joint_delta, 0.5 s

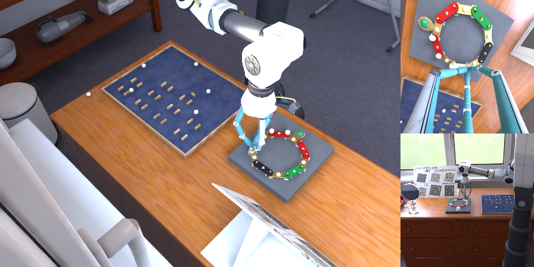R joints 16 26 -12 92 28 -101 86, 510 -377 59, 0 0 -100, 27 -96 0, 0, tips 0 -6 200, 5 3 200, -4 3 200. Torso joints 547. Base. Camera 998 -736 837, -58 24 -78, 42 91 -3

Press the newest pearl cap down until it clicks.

R500497495480497519495500t500508497i489494495m512493495 B500500500
